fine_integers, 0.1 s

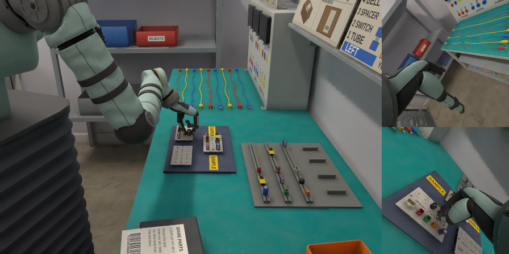R 426 -346 31, 1 -2 -100, 35 -93 2, 3, tips 13 28 104, 13 49 105, 5 37 60. L 554 83 255, 0 0 -100, -100 0 0, 81, tips 13 10 103, 18 -89 104, 3 -89 105. Base. Camera -493 -743 511, 84 35 -42, 38 -92 -2
42633,-34564,3139,30704,5633,56,260,1258,2787,10429,1318,4933,10537,497,3681,6044,55418,8256,25543,22218,-22201,-53,8060,1275,1032,10332,1781,-8901,10427,342,-8950,10526,0,0,0

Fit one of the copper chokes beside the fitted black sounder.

42640,-34556,3146,30705,5633,55,326,1258,2687,10429,1318,5033,10537,494,3665,6071,55423,8258,25540,22220,-22204,-43,8060,1275,1032,10332,1781,-8901,10427,342,-8950,10526,12,2,-3
